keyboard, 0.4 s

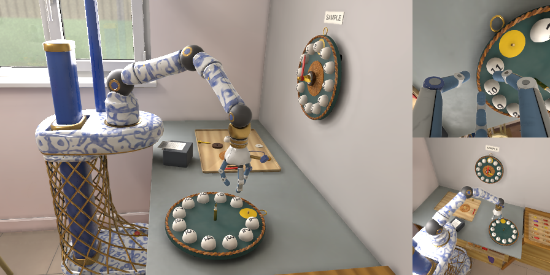R 122 569 960, 1 100 0, -78 1 -63, 47, tips 0 -32 146, 28 17 146, -26 15 146. Base. Camera 660, 1 38 92, 100 -3 0

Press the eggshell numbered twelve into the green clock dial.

> d1 w97 q6 z7 thumb 0 -1 1
